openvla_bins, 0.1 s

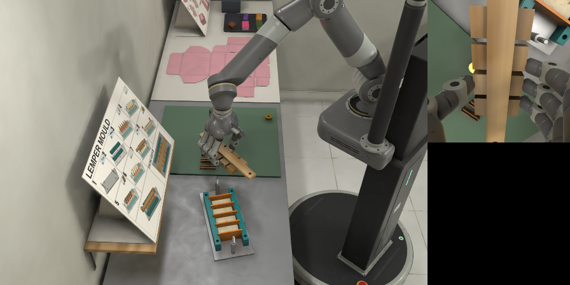R 31 30 1634, 2 73 68, -79 43 -44, 63, tips 0 -45 176, 30 41 178, 0 41 178, -30 41 178. Base. Camera 1269, -2 -74 -68

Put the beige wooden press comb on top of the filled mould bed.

128 143 112 129 141 140 80 128 128 128 128 128 128 128 128 128 128 128 128 128 128 128
